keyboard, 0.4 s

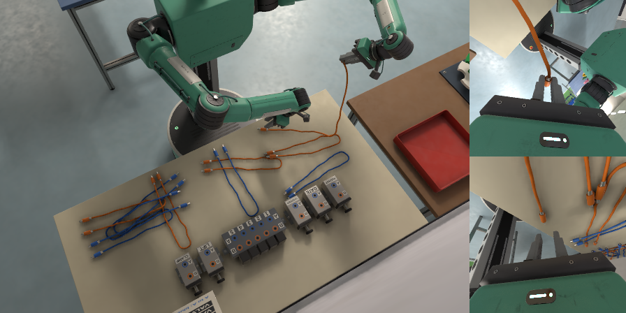R 132 1307 765, -50 87 4, -6 1 -100, 24. L 400 1048 880, -58 74 35, -72 -66 20, 13. Base. Camera 1389, 0 91 42, 100 1 0

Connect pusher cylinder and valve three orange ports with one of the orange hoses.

R> d4 f21 w2 e1 j1 L> a1 x13
